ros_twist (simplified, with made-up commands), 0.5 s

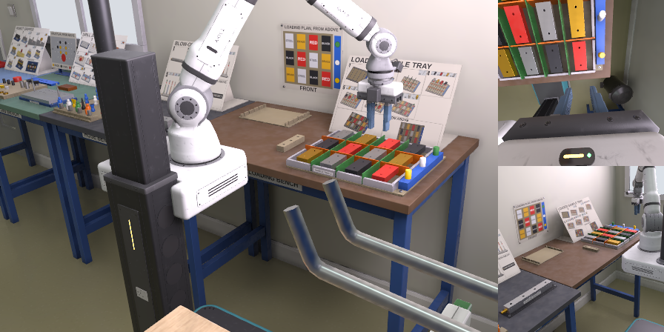R 349 -426 197, 0 -1 -100, -3 -100 1, 34. Base. Camera -914 -978 673, 71 58 -40, 61 -79 -6

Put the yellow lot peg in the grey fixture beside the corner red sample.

twist: {linear: {x: -0.001, y: 0.002, z: 0.000}, angular: {x: 0.00, y: 0.00, z: 0.00}}
gripper: {position: 0.034}
cmd_vel: {linear: {x: 0.000, y: 0.000}, angular: {z: 0.000}}
